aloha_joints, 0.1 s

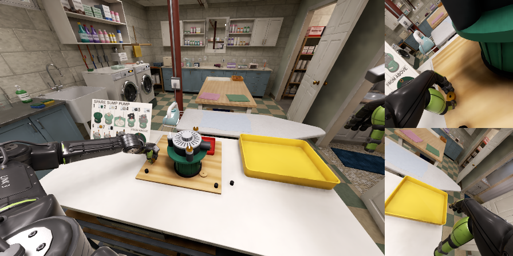R joints 118 43 -93 83 -96 81 -138, 578 -238 1209, -1 0 -100, 100 -4 -1, 96, tips 15 -12 123, 21 106 124, 4 106 125, -13 107 122, -28 104 102. L joints 82 87 -102 108 53 -45 54, 441 468 890, -1 0 -100, -96 -27 1, 19, tips 14 -29 125, 24 -62 126, 6 -65 126, -10 -40 66, -21 -39 59. Torso joints 435. Base. Camera 102 43 1424, 74 39 -55, 47 -88 0
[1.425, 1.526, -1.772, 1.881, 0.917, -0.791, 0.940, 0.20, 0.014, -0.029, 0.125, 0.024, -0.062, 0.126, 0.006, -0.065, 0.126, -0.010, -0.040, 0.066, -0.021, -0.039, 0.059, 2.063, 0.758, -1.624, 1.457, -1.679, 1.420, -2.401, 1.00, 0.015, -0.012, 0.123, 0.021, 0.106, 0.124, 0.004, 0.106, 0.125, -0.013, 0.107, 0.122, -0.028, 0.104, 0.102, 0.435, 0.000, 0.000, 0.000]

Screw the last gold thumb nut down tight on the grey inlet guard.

[1.423, 1.524, -1.773, 1.879, 0.916, -0.789, 0.943, 0.04, 0.016, -0.043, 0.120, 0.023, -0.059, 0.123, 0.006, -0.059, 0.123, -0.010, -0.040, 0.064, -0.021, -0.039, 0.057, 2.063, 0.758, -1.624, 1.457, -1.679, 1.420, -2.402, 1.00, 0.015, -0.012, 0.123, 0.021, 0.106, 0.124, 0.004, 0.106, 0.125, -0.013, 0.107, 0.122, -0.028, 0.104, 0.102, 0.435, 0.000, 0.000, 0.000]
